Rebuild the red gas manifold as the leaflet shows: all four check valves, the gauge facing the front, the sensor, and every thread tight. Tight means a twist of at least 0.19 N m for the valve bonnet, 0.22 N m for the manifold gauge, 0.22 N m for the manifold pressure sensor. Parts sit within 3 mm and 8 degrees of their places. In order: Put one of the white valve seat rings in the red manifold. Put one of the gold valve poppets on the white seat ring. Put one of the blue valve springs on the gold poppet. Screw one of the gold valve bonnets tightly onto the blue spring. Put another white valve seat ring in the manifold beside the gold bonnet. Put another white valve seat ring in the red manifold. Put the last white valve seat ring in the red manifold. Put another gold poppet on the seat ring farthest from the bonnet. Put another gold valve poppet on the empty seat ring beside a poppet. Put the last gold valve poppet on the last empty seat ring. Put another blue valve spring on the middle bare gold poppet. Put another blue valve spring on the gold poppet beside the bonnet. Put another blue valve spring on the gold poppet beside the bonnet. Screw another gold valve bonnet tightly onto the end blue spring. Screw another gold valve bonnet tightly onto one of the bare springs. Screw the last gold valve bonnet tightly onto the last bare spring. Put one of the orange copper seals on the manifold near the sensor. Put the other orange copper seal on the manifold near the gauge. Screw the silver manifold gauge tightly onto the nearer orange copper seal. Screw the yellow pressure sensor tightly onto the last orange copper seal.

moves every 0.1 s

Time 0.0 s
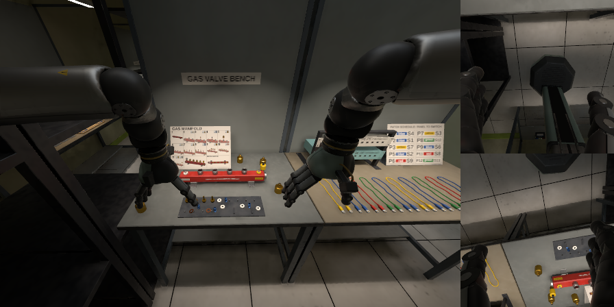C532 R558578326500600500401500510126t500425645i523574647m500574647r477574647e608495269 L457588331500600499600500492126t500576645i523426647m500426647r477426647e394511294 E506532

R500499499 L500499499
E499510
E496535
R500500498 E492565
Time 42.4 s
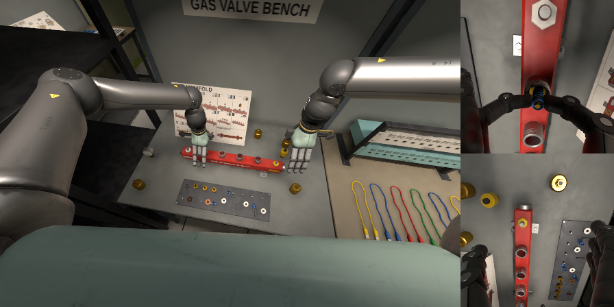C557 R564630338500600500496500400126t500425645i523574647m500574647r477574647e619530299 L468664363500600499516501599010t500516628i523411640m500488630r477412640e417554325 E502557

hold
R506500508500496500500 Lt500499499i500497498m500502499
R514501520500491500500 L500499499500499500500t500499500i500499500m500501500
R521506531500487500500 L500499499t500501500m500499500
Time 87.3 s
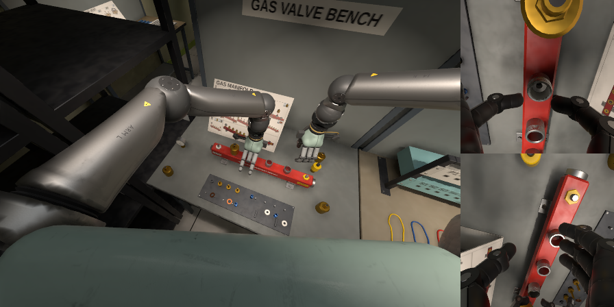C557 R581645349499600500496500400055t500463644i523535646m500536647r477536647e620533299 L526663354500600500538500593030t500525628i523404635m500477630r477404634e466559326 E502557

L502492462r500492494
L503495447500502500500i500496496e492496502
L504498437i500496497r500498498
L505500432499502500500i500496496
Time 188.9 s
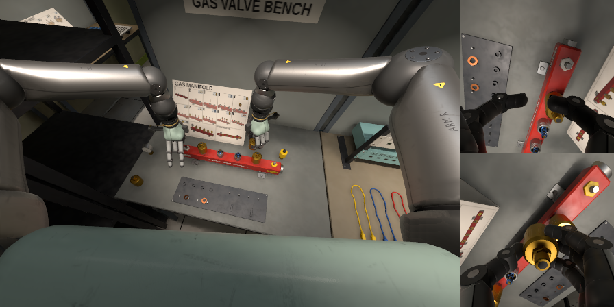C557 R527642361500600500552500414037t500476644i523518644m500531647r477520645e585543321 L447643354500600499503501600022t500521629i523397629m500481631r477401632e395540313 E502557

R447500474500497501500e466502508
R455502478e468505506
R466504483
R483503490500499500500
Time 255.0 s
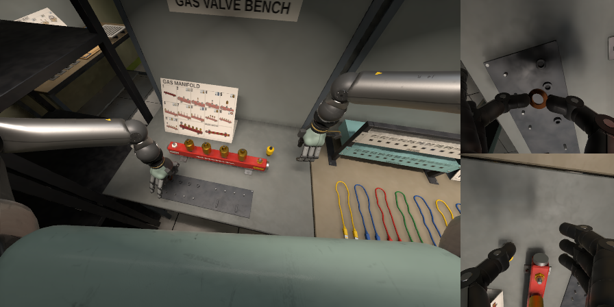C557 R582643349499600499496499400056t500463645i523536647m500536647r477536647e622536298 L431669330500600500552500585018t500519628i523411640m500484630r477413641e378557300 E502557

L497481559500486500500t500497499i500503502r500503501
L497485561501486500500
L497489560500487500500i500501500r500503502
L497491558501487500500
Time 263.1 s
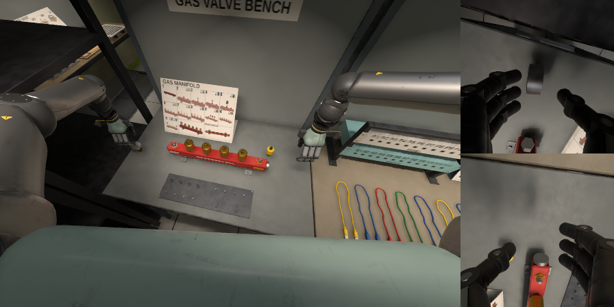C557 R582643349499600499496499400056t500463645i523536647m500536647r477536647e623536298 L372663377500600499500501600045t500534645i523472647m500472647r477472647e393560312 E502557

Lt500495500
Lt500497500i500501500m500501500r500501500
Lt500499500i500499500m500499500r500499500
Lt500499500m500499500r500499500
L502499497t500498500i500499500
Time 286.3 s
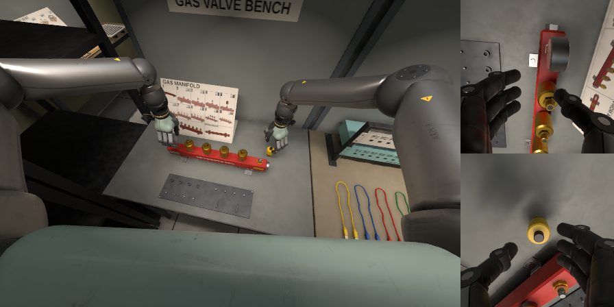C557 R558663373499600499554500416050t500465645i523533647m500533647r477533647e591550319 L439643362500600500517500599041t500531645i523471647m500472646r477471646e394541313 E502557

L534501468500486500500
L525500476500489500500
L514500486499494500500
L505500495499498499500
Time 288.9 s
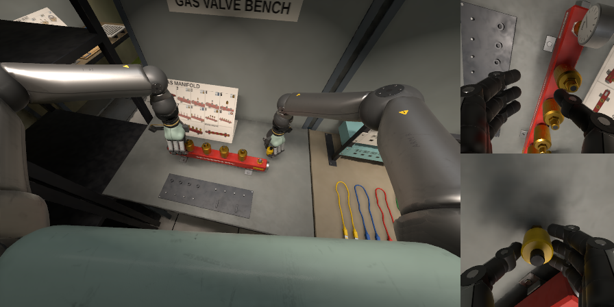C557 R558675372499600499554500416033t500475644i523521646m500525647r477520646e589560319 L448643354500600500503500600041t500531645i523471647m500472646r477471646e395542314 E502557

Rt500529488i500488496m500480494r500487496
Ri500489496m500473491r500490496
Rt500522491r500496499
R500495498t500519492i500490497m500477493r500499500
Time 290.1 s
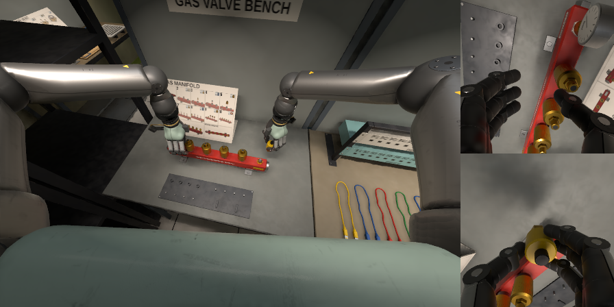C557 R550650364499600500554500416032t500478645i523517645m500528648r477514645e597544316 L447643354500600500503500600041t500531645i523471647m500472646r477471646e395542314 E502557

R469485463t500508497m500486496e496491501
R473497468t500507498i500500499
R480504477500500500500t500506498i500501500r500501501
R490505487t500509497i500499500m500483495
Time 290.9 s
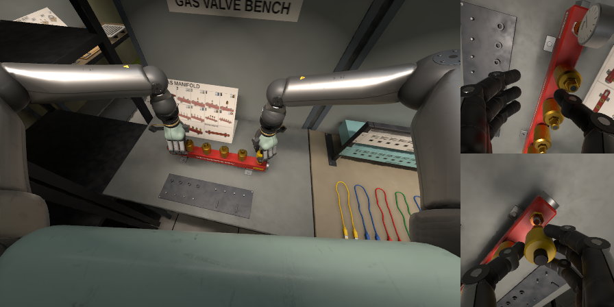C557 R537648350499600500554500416032t500477645i523517645m500527648r477514645e595543317 L448643354500600500503500600041t500531645i523471647m500472646r477471646e395542314 E502557

R503501501t500510497m500485496
R506503503m500486496
R506505503t500509497i500499499r500501500
R504505502r500501501
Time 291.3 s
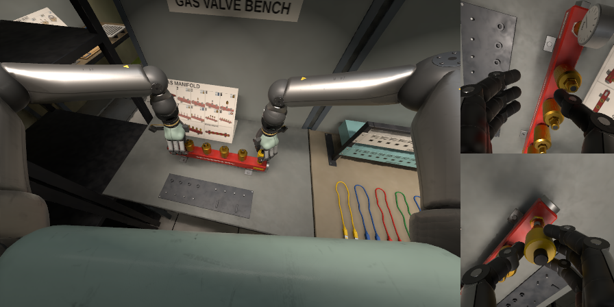C557 R539650351499600499554500416033t500477645i523517645m500527648r477514644e596544317 L448643354500600500503500600041t500531645i523471647m500472646r477471646e395542314 E502557

R502505500t500508498i500500499
R500505499t500509497m500483495
R500505499i500499500
R500505499
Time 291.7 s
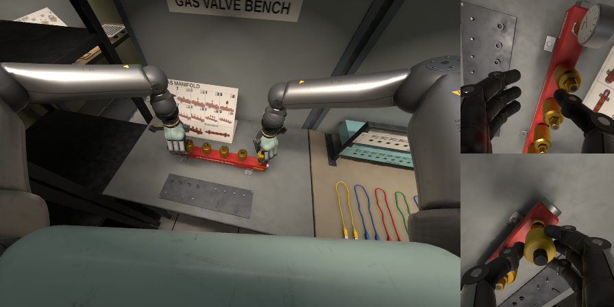C557 R540653351499600499554500416033t500477645i523517645m500527648r477515645e595545317 L448643354500600500503500600041t500531645i523471647m500472646r477471646e395542314 E502557

R500504499
R500503499500504500500
R501500500500522500500m500485495
R500499500500541500500t500511497m500484496
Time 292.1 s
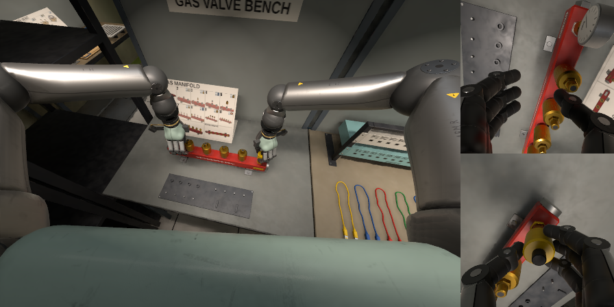C557 R540654352499600499541500409033t500476645i523516645m500526647r477515645e595547317 L448643354500600500503500600041t500531645i523471647m500472646r477471646e395542314 E502557

R501498500500549500500r500499499
R501497500500548500500t500512496m500483495e502507500
R501496500500531500500
R500494500m500484495
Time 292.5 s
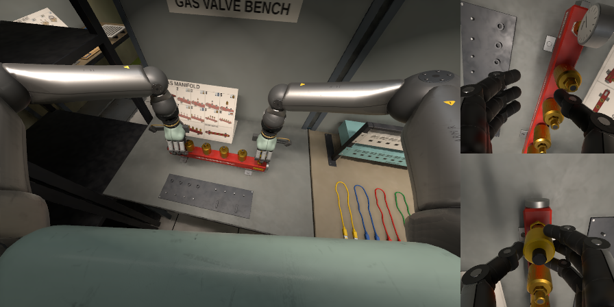C557 R540655352499600500480499402033t500476645i523517645m500526648r477514645e597551317 L448644354500600500503500600041t500531645i523471647m500472646r477471646e395543314 E502557

hold
hold
R500495499500500500500t500511497
hold
R500497498t500508498m500487497
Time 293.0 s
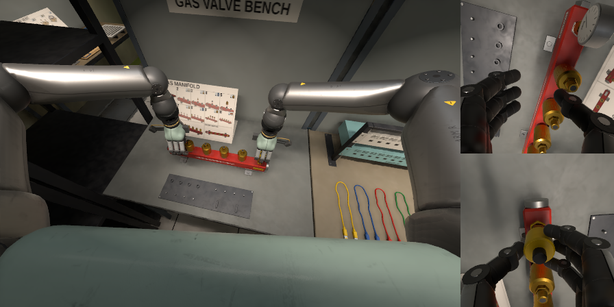C557 R540654352499600499479499402033t500476645i523517645m500527648r477514644e597551317 L448644354500600500503500600041t500531645i523471647m500472646r477471646e395543314 E502557

R500500494t500503499i500499500m500496499
R500504489t500500499i500501500m500501500
R500504487t500500499r500501500
R501503485t500502499i500502500m500503500r500502500
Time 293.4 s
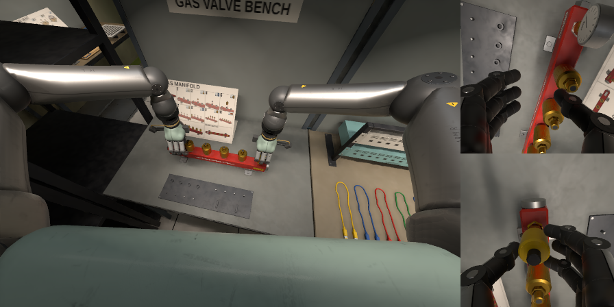C557 R540655350499600501479501402040t500469646i523517645m500527648r477514645e598551316 L448644354500600499503501600041t500531645i523471647m500472646r477471646e395543313 E502557

R507503480t500504499i500502500r500502500
R514503475t500505499i500504500m500504500r500504500
R512504468t500506499i500509501m500506500r500510501
R503503464t500506498i500512501m500507499r500514502
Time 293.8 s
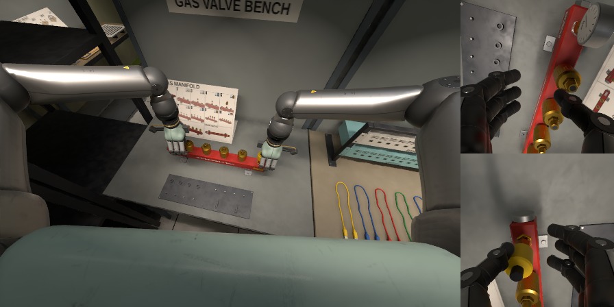C557 R544655341499600501478501402053t500461646i523524646m500532648r477521645e603551313 L447644354500600499503501600041t500531645i523471647m500472646r477471646e394543313 E502557

R491502468t500504498i500514501m500509499r500516502
R482501479t500498498i500514500m500510499r500515501
R479501490t500491499i500513500m500510499r500514500
R479501499t500487500i500512500m500511500r500513500
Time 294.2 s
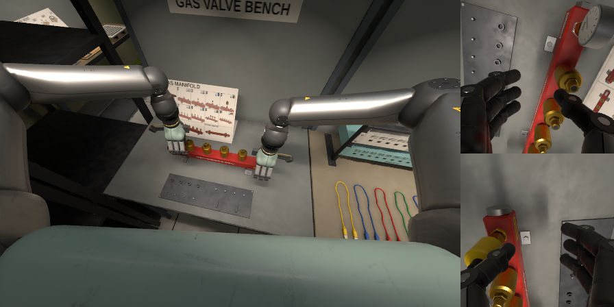C557 R537655334499600500479500402064t500462644i523540646m500543646r477539647e602553315 L448644355500600500503500600041t500531645i523471647m500472646r477471646e395543314 E502557

R482500508t500488501i500509500m500507500r500510500
R488500516t500488501m500503500
R497500522t500487500
R508501523t500486500m500499500r500501500
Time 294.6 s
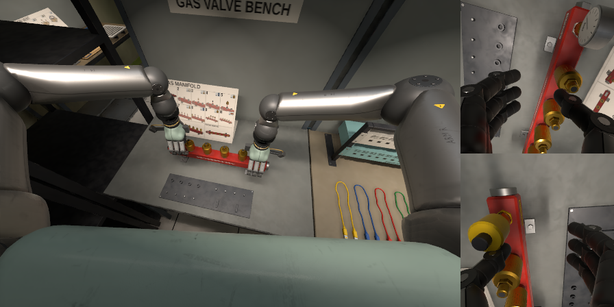C557 R532655341499600500480499402075t500455645i523546646m500548647r477547647e596554318 L448644355500600500503500600041t500531645i523471647m500472646r477471646e396543315 E502557

R518501518t500487499
R525500510
R525499499
R521499490t500502500e516496492 Le502502501
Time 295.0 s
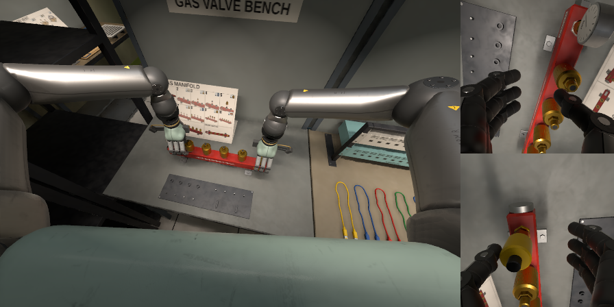C557 R541656344499600499479499402085t500444644i523547646m500547647r477547647e599553315 L447644354500600500503500600041t500531645i523471647m500472646r477471646e395543314 E502557

R514499483t500506500
R507499479t500506501
R496499479t500506501
R488499481t500508501
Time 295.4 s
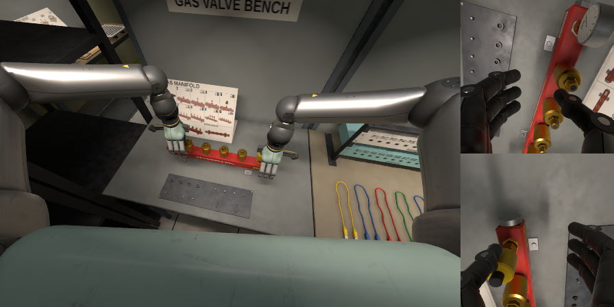C557 R543655336500600500478500402084t500446645i523547646m500547647r477547647e604552313 L447643354500600500503500600041t500531645i523471647m500472646r477471646e394542314 E502557

R479499486t500509501
R473499495t500508500
R471499506t500505500
R478500516t500499500
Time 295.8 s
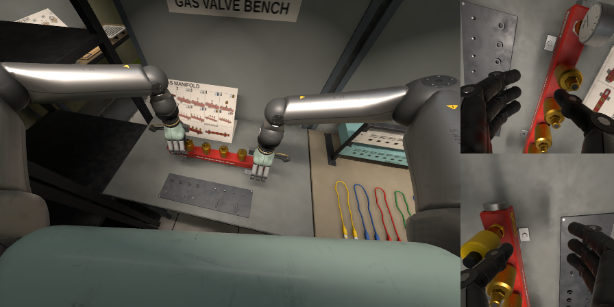C557 R534655336499600500478500402069t500461645i523547646m500547647r477547647e599553317 L447643355500600500503500600041t500531645i523471647m500472646r477471646e395542315 E502557

R489501522t500494500
R501501524t500491500
R513500520t500489500
R521500514t500489500
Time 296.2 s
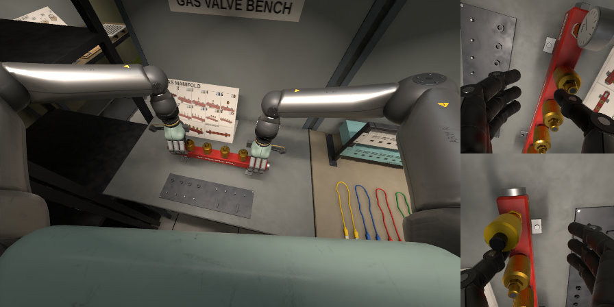C557 R535655344499600500480499402076t500454645i523547646m500547647r477547647e596553317 L448644354500600499503501600041t500531645i523471647m500472646r477471646e396542314 E502557

R527500504t500491499
R526500493t500495499
R518500485e514497494
R510499480t500501500
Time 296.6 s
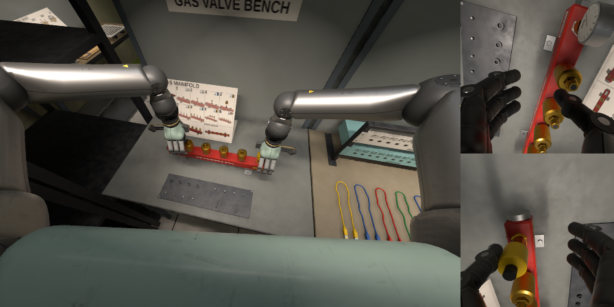C557 R543655341499600500479499402084t500445644i523547646m500547647r477547647e602551314 L447643354500600500503500600041t500531645i523471647m500472646r477471646e394542314 E502557

R500499479t500503501
R492499480t500505501
R483499484t500507501
R475499491t500509501
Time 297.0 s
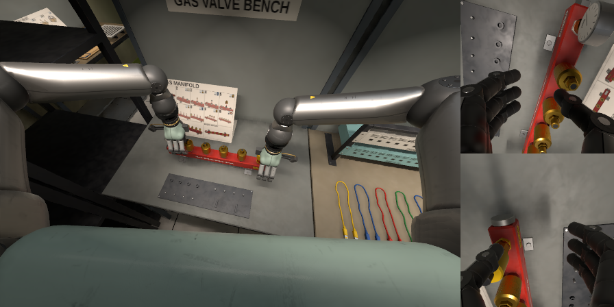C557 R540654334500600499477499403081t500449645i523547646m500547647r477547647e603552314 L447643355500600500503500600041t500531645i523471647m500472646r477471646e394542314 E502557

R471499503t500507501
R473500514t500502500
R483500522
R495500525t500493500
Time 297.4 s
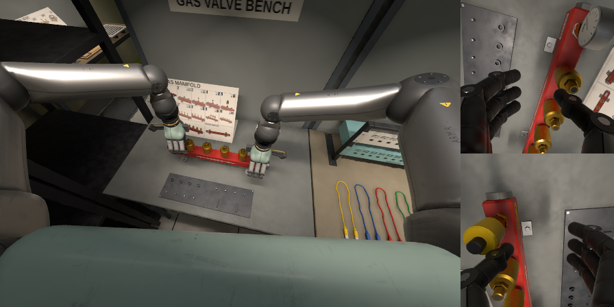C557 R533654339499600500479499402070t500460645i523547646m500547647r477547647e597552318 L448643355500600500503500600041t500531645i523471647m500472646r477471646e396542315 E502557

R505500526t500490500
R511500524t500489500
R517500520t500491500
R519499516t500496500
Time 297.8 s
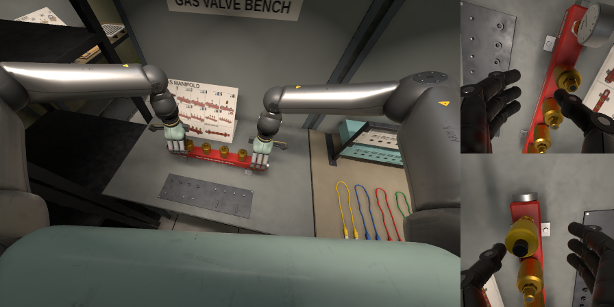C557 R537655349499600499479499402080t500450645i523547646m500547647r477547647e595552317 L448643354500600500503500600041t500531645i523471647m500472646r477471646e395542314 E502557

R515499511t500501500
R509499507
R504500503
R502500501
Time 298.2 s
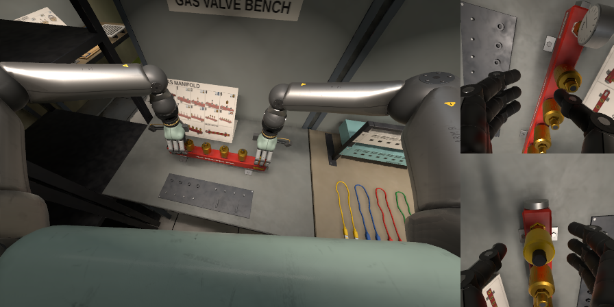C557 R541655352499600499479499402079t500451645i523547646m500547647r477547647e597552317 L448643354500600500503500600041t500531645i523471647m500472646r477471646e395542314 E502557

hold
hold
hold
R500500498500479500500t500503500i500496500m500496500r500497500e494493503
R499501498501458500500t500507500i500493500m500493500r500493500
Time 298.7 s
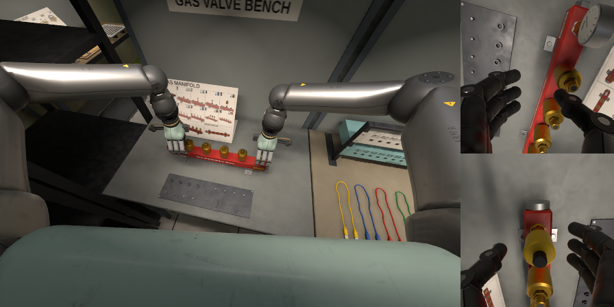C557 R541655352499600499492499400078t500451645i523546646m500547647r477547647e596551317 L448643354500600499503501600041t500531645i523471647m500472646r477471646e395542314 E502557

R498500499501451501500t500510500i500490500m500490500r500490500
R499500498501450501500t500510500i500489500m500489500r500489500
R499499499501450500500t500509500i500495500m500495500r500495500
R500500498501450500500t500504500i500496500m500495500r500495500e491487503
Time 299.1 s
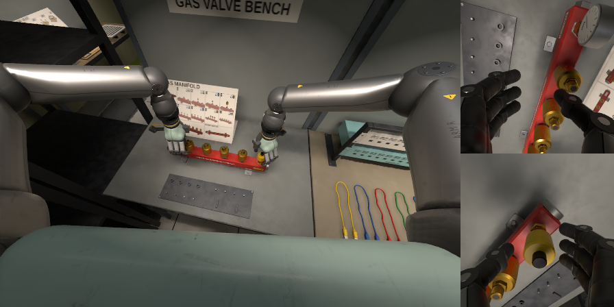C557 R540656352499600499562500422057t500462645i523535646m500536647r477536647e594547318 L448644354500600499503501600041t500531645i523471647m500472646r477471646e395543314 E502557

R500499497501450501500t500501500i500499500m500499500r500499500
R500499497500450501500t500508498i500495499m500495499r500495499
R500499498501450500500t500502500i500499500m500499500r500499500
R501499498501450500500t500506499i500497500m500497500r500497500
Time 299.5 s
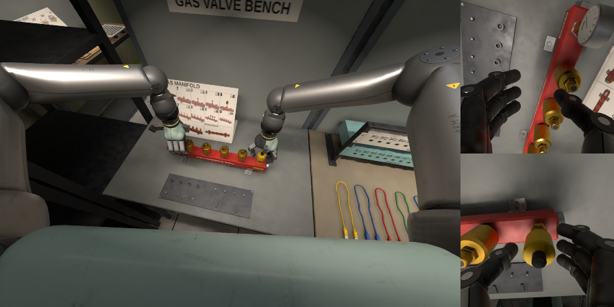C557 R540656352499600500599501486048t500467644i523532646m500533646r477533646e591541319 L448643354500600500503500600041t500531645i523471647m500472646r477471646e395542314 E502557

R501499497500450501500t500499500i500501500m500501500r500501500
R500499497500450501500i500501500e495496501
R501500497501451501500m500501500r500501500
R502500498501454501500
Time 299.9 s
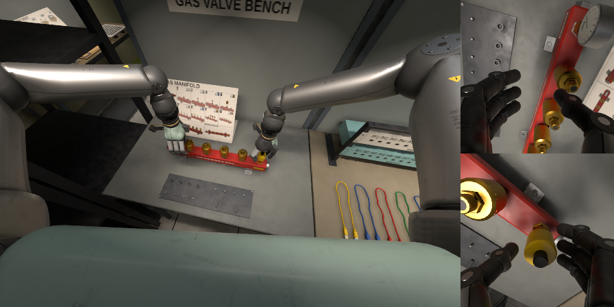C557 R540655351499600499581501558049t500466644i523533646m500533646r477533646e590537319 L448643354500600500503500600041t500531645i523471647m500472646r477471646e395542314 E502557

R501499499501471500500
R500499499500490500500
hold
hold
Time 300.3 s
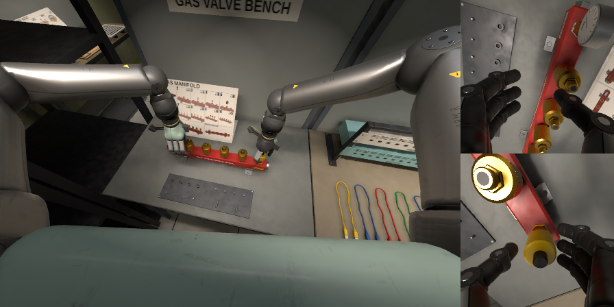C557 R540655351499600499563501577050t500466644i523533646m500533646r477533646e588535319 L448643354500600500503500600041t500531645i523471647m500472646r477471646e395542314 E502557

R501499498500501500500t500501500i500499500m500499500r500499500
Rt500504500i500495500m500495500r500495500
Rt500508500i500492500m500492500r500492500
Rt500511500i500490500m500489500r500489500
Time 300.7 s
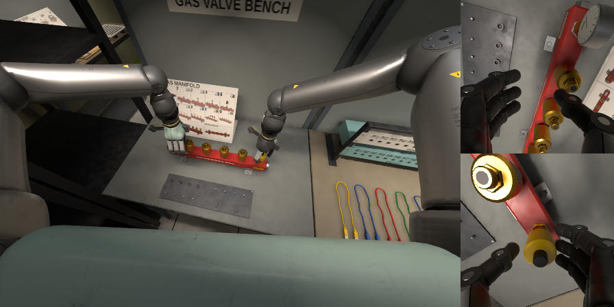C557 R540655351499600499564501577043t500469644i523529646m500530646r477529646e588535319 L448643354500600500503500600041t500531645i523471647m500472646r477471646e395542314 E502557

Rt500511500i500489500m500501500r500489500
Rt500511500i500489500r500488500
Rt500503499i500500499m500495499r500499499
Rt500512495i500497498m500486497r500496498
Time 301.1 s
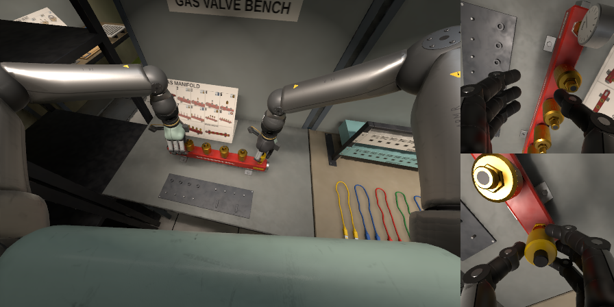C557 R540655351499600499564501577035t500478645i523519646m500530647r477517646e588535319 L448643354500600500503500600041t500531645i523471647m500472646r477471646e395542314 E502557

Rt500521490i500492496m500480495r500493496
Rm500482495
Rt500523490i500490498m500478495r500492498
R501499500500504500500t500526488i500489497m500476494
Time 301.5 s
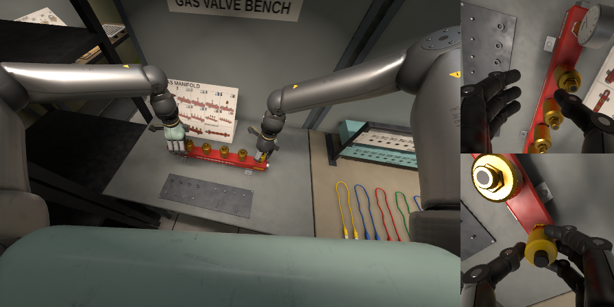C557 R540655351499600499564501577032t500479644i523517645m500529647r477512643e588535319 L448643354500600500503500600041t500531645i523471647m500472646r477471646e395542314 E502557

R501499500500524500500
R500499501500545500500t500527487i500489496m500475493r500496499
R501499501499555500500
R501499501499558500500
